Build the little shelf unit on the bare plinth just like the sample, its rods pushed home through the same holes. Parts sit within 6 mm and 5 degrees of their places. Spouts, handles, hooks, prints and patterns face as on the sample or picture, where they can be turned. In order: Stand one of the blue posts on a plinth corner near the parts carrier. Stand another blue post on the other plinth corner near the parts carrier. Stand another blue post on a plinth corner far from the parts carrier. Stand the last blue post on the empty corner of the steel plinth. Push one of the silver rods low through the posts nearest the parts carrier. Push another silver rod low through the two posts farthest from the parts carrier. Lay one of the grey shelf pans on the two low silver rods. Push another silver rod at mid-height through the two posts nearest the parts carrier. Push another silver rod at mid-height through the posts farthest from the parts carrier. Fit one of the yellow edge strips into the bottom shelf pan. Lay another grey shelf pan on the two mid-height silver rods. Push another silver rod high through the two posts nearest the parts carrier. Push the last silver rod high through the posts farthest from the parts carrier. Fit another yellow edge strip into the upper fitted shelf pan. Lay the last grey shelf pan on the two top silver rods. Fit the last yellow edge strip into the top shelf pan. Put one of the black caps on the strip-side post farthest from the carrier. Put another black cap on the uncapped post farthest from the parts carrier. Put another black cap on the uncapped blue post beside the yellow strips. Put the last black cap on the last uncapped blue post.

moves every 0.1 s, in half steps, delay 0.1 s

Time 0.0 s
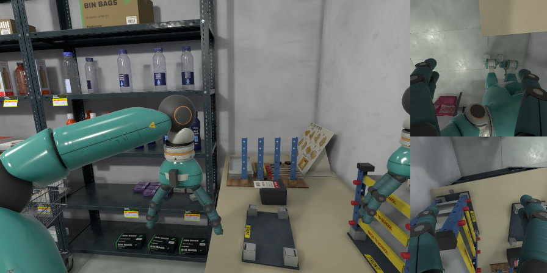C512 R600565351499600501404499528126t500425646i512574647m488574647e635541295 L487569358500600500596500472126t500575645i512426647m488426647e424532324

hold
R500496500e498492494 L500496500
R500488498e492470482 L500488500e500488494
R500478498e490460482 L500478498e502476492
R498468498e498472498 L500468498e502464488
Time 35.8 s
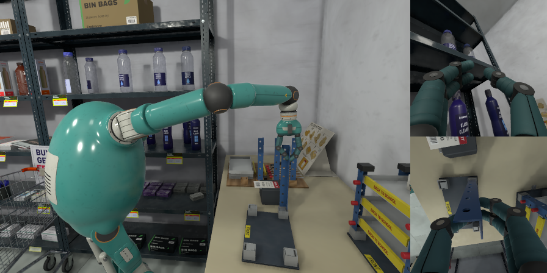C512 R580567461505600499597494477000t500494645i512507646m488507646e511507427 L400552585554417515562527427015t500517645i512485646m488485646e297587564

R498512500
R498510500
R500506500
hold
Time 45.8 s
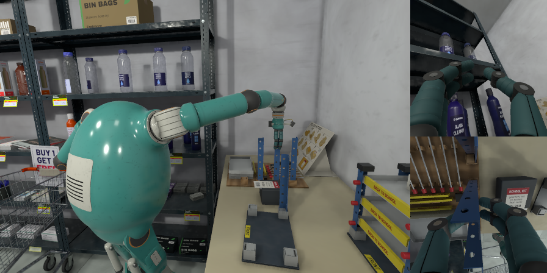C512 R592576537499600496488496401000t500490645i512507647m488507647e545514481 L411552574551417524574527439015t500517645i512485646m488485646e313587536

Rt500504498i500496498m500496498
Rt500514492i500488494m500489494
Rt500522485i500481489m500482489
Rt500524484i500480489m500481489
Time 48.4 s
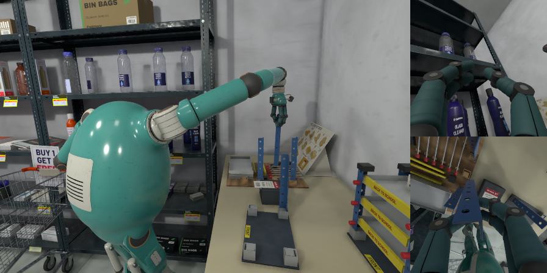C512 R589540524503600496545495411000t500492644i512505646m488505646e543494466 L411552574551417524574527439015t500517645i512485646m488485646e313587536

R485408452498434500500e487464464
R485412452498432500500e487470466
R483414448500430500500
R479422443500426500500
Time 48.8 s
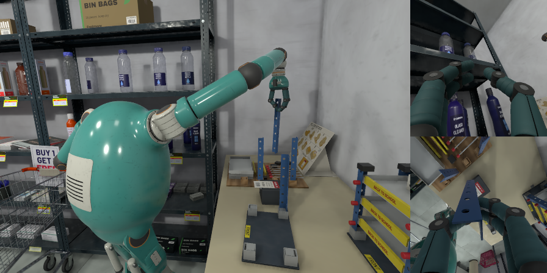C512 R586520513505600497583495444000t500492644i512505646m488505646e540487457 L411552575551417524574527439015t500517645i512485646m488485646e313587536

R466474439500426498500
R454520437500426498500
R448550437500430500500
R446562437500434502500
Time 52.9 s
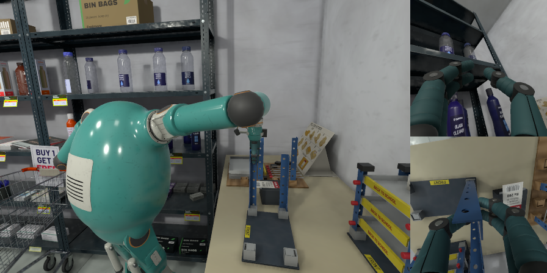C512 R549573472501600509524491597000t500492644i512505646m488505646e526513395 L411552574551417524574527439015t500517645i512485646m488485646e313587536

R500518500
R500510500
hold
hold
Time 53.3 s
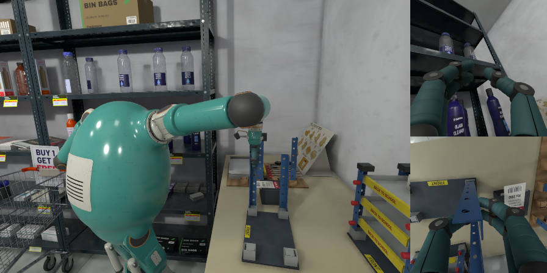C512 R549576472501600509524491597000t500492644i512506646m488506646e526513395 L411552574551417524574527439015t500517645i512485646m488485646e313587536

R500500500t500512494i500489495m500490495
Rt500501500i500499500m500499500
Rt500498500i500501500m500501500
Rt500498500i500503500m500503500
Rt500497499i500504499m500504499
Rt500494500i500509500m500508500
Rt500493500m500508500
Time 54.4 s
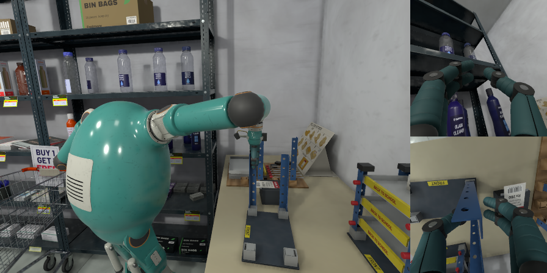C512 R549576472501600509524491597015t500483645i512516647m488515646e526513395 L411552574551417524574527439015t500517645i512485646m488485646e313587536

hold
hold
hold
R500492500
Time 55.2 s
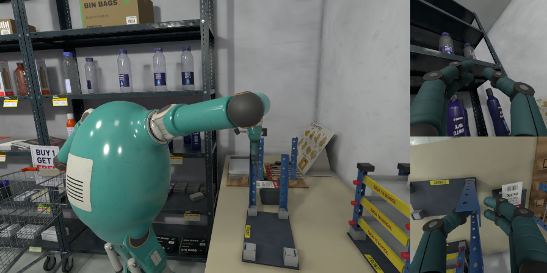C512 R549568472501600509524491597016t500483645i512516647m488516646e526513395 L411552574551417524574527439015t500517645i512485646m488485646e313587536

R496432504500502500500
R482434512498508500500
R459436527498520500500
R441434537498526500500
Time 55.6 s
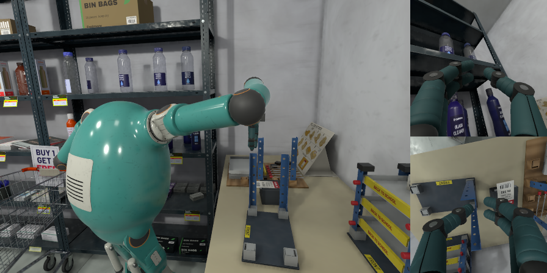C512 R544553475502600508531492595016t500483645i512516647m488516646e528510398 L411552574551417524574527439015t500517645i512485646m488485646e313587536

R433434542498530500500
R435436548498534500500
R443438551500536502500
R466442563500538502500
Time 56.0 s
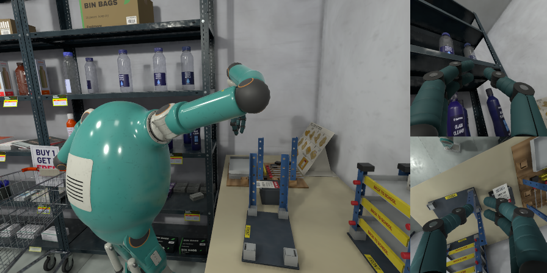C512 R531539485504600507553492585016t500483645i512516647m488516646e534503409 L411552574551417524574527439015t500517645i512485646m488485646e313587536

R502454578498542502500e526446581
R536474583498540502500e520452582
R560490579500536500500
R572498574500532500500
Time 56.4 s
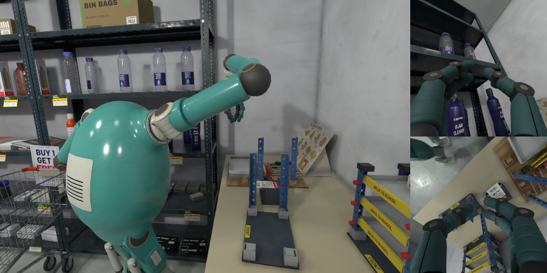C512 R536533502505600504575494566016t500483645i512516647m488516646e539493427 L411553575551417525574527439015t500517645i512485646m488485646e313587536

R574498572500530500500
R574502574500530500500
R574502572500530498500
R574500572500530498500e502486578
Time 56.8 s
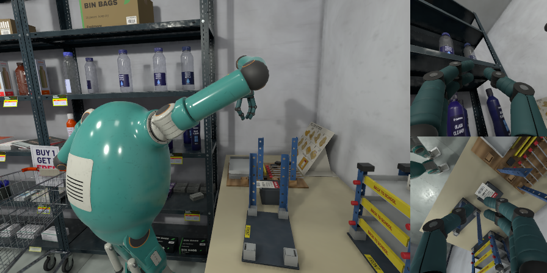C512 R549533516505600503587495550016t500483645i512516647m488516646e541490439 L411552574551417524574527439015t500517645i512485646m488485646e313587536

R574500572500530498500
R574504574502532498500
R574514572500532500500
R566530562500536500500
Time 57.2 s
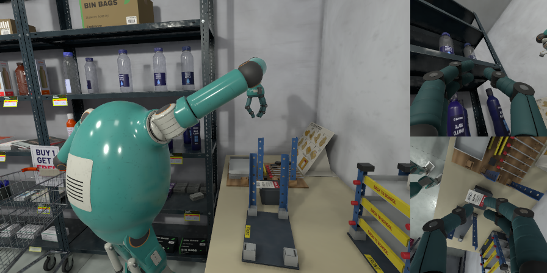C512 R567534534505600501597495525016t500483645i512516647m488516646e541489463 L411552574551417524574527439015t500517645i512485646m488485646e313587536

R553558551500540500500
R535580533500540498500e505532542
R516588514500534498500e508526512
R504578502502526500500e512522496
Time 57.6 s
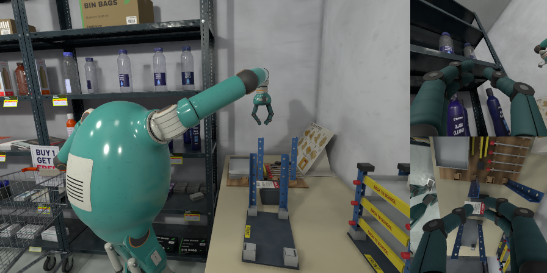C512 R575547542505600499600495499016t500483645i512516647m488516646e541494474 L411552575551417524574527439015t500517645i512485646m488485646e313587536

R502556498502518500500
R500534500500512500500
hold
hold
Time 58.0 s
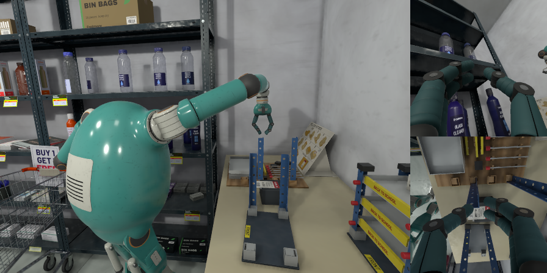C512 R575557542505600499599495487016t500483645i512516647m488516646e543498473 L411552574551417524574527439015t500517645i512485646m488485646e313587536

R500500500
hold
R502508498
R504520498502498500500
R504534498
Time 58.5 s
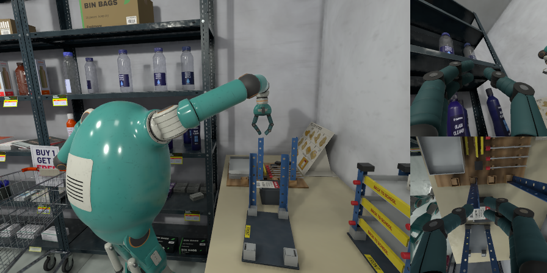C512 R575559542505600499599495487016t500483645i512516647m488516646e543499473 L411552574551417524574527439015t500517645i512485646m488485646e313587536

R502544500
R500550500
R500550500
R500546500
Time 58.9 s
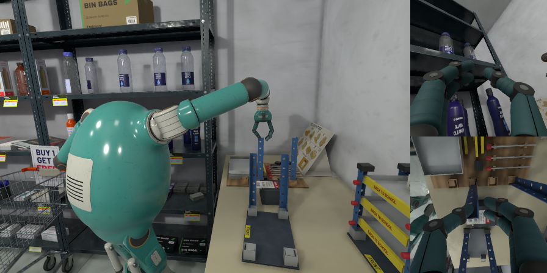C512 R575568542505600500599495488016t500483645i512516647m488516646e545504472 L411552574551417524574527439015t500517645i512485646m488485646e313587536

R500538500
R500526500e500504504
R500512500
hold
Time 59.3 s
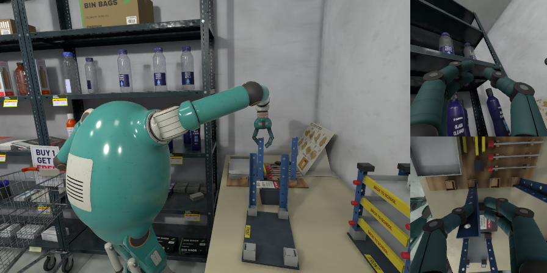C512 R575576542505600500599495488016t500483645i512516647m488516646e545505473 L411552574551417524574527439015t500517645i512485646m488485646e313587536

hold
hold
Rt500505500i500495500m500495500
hold
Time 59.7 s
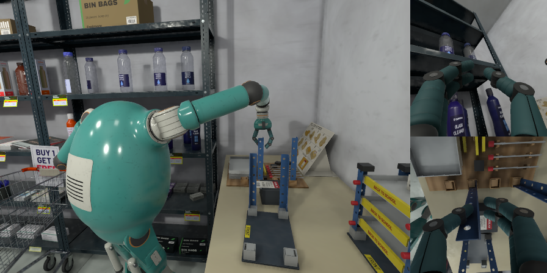C512 R575576542505600500599495488014t500484645i512516647m488515647e545505473 L411552574551417524574527439015t500517645i512485646m488485646e313587536

Rt500505500i500495500m500495500
Rt500505500i500495500m500495500
Rt500505500i500495500m500495500
Rt500505500i500495500m500495500
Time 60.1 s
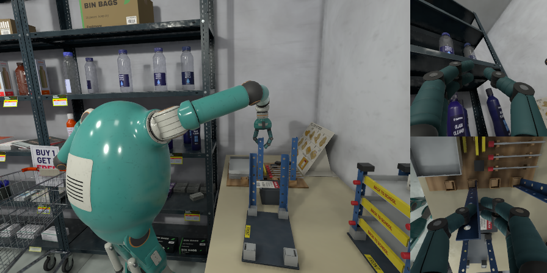C512 R575576542505600500599495488002t500490645i512509647m488509647e545505473 L411552574551417524574527439015t500517645i512485646m488485646e313587536

Rt500505500i500495500m500495500
Rt500509496i500493497m500493497
Rt500518489i500486492m500486492
Rt500525483i500480488m500480488
Ri500481489
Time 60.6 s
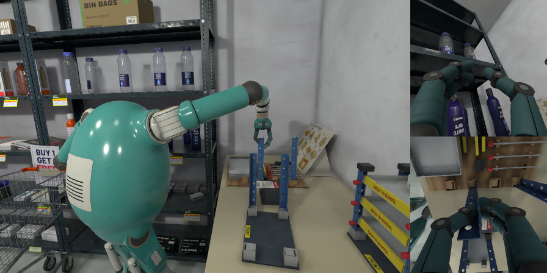C512 R575576542505600500599495488000t500493645i512507646m488507646e545505473 L411552574551417524574527439015t500517645i512485646m488485646e313587536

Rt500524485i500480490m500480490
hold
hold
R500484500
R500468500
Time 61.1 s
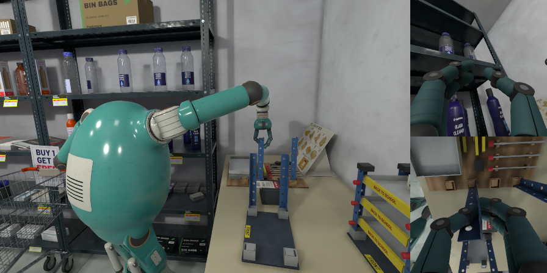C512 R575576542505600500599495488000t500494644i512507646m488507646e545505473 L411552574551417524574527439015t500517645i512485646m488485646e313587536

R498456502
R498454500
R500458500
R500466500
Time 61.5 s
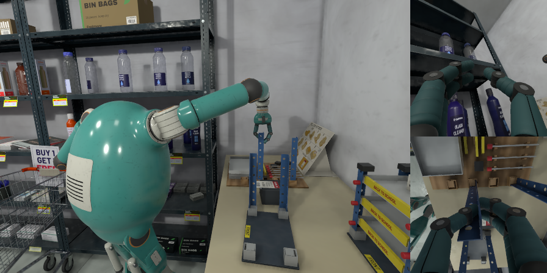C512 R575567542505600500599495488000t500494644i512507646m488507646e544502472 L411552574551417524574527439015t500517645i512485646m488485646e313587536

R500482500
hold
R500498500
hold
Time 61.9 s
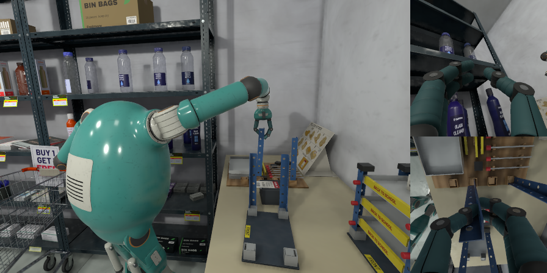C512 R575563542505600500599495488000t500494644i512507646m488507646e544501473 L411552574551417524574527439015t500517645i512485646m488485646e313587536

R498496500
R496484496500498500500
R492468492500496500500
R488444486500494500500
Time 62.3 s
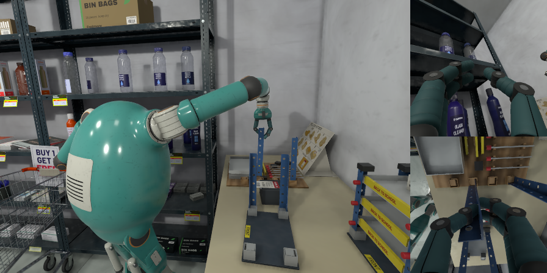C512 R575561541505600500599495489000t500494644i512507646m488507646e544499471 L411552575551417524574527439015t500517645i512485646m488485646e313587536

R484428480500492500500e491464480
R479414479500492500500e487458478
R477408477498492500500
R477406477498490500500
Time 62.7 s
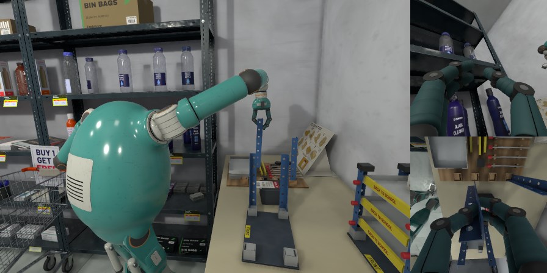C512 R571545537505600500600495494000t500494644i512507646m488507646e541492466 L411552574551417524574527439015t500517645i512485646m488485646e313587536

R479408477500490500500
R479408479500492500500t500523486m500479489
R477406479500492500500e480464493
R477408479498490500500e476464495
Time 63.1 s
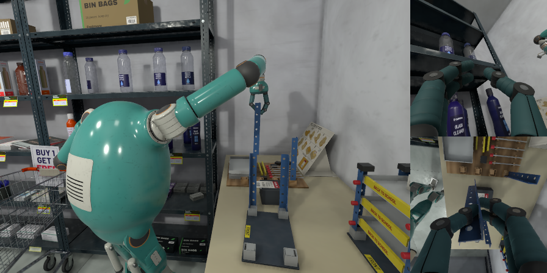C512 R567524532505600500600495501000t500493644i512507646m488507646e538485463 L411552574551417524574527439015t500517645i512485646m488485646e313587536

R477408477498490500500e478466503
R479416479498492500500e480472505
R484422480500494500500e478472505
R488442486500494500500e480474505
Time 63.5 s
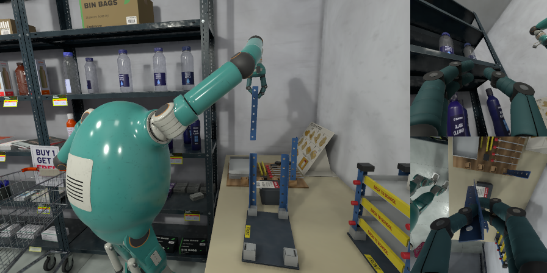C512 R563507528506600500600494507000t500493644i512507646m488506646e535479463 L411552574551417524574527439015t500517645i512485646m488485646e313587536

R490460492e482476502
R496484496e490486504
hold
hold
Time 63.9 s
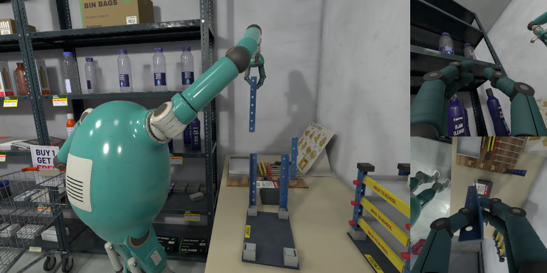C512 R560498525506600500599494510000t500493644i512507646m488506646e531475464 L411552574551417524574527439015t500517645i512485646m488485646e313587536

hold
B500500499
B497498492
B491494480
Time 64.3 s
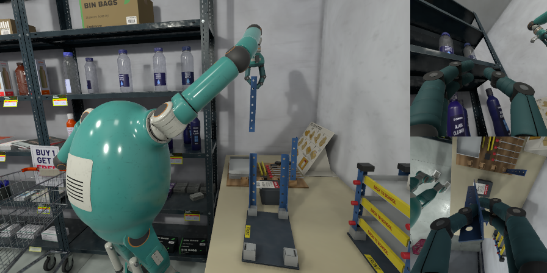C512 R561498525506600500599494510000t500493644i512507646m488506646e531475463 L411552574551417524574527439015t500517645i512485646m488485646e313587536

R500498496 B484490465
B479487452
B474484441
B471482435
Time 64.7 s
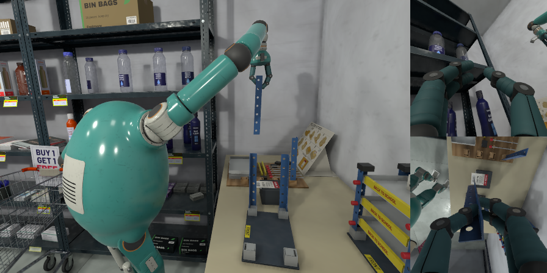C512 R564498499506600500600494498000t500493644i512507646m488506646e526475438 L422552566553417518566527430015t500517645i512485646m488485646e321587540

B468481430
B467481426
B468482428
B471483433
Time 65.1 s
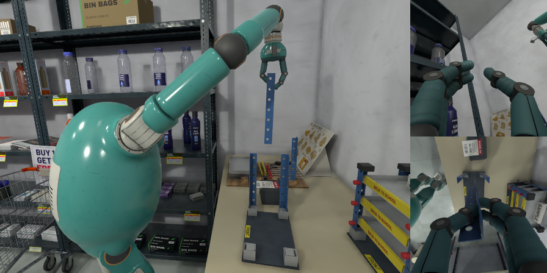C512 R563498451505600499597495477000t500493644i512507646m488506646e512475399 L438552547556417506550527418015t500517645i512485646m488485646e333587544

B474484441
B479487451
B484490463
B490493476
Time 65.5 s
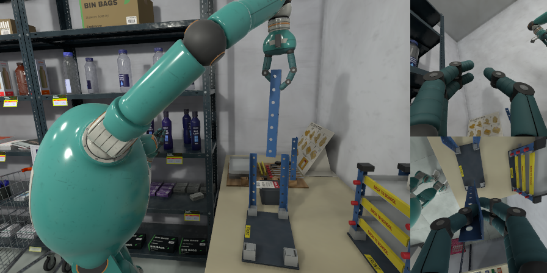C512 R554498415505600498592495461000t500493644i512507646m488506646e497475374 L447552530556417497535527411015t500517645i512485646m488485646e343587545

hold
hold
hold
hold
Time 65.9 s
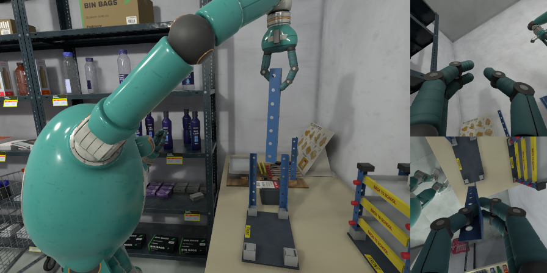C512 R552498410505600497591494458000t500493644i512507646m488506646e496475372 L448552528556417495533527410015t500517645i512485646m488485646e344587545

hold
hold
hold
hold
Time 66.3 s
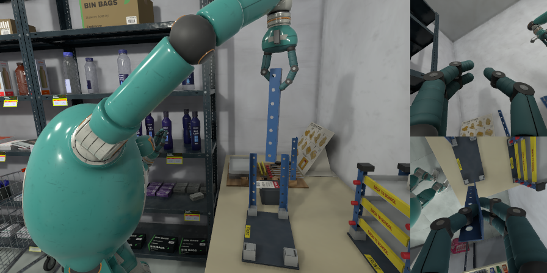C512 R552498410505600497591494458000t500493644i512507646m488506646e495475372 L448552528556417495533527410015t500517645i512485646m488485646e344587545

hold
hold
R500514498500498500500
R502534496
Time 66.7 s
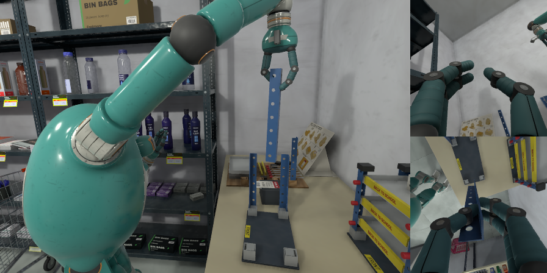C512 R552498410505600497591494458000t500493644i512507646m488506646e496475371 L448552528556417495533527410015t500517645i512485646m488485646e344587545

R504556490500496500500
R504574488500492500500
R504588486500492500500
R504592486500492500500e499532454
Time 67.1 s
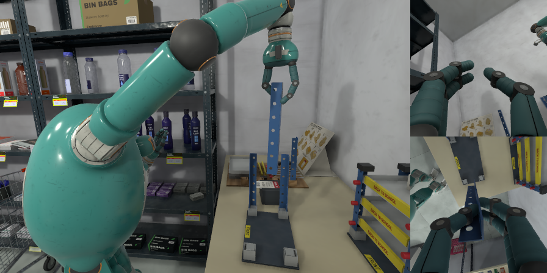C512 R553512408505600497592494462000t500493644i512507646m488506646e497481362 L448552528556417495533527410015t500517645i512485646m488485646e344587545

R504594486500492498500e499528460
R504592486500490498500e497526464
R504594486500490500500
R504592486500492500500
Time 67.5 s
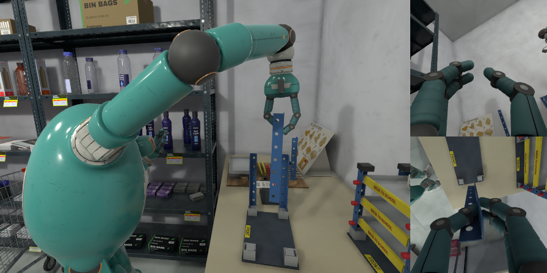C512 R554533404506600497595493469000t500493644i512507646m488506646e496488354 L448552528556417495533527410015t500517645i512485646m488485646e344587545

R504594484500492500500
R504590486500492500500t500523487i500480489m500478488
R506580488500494498500
R506570494
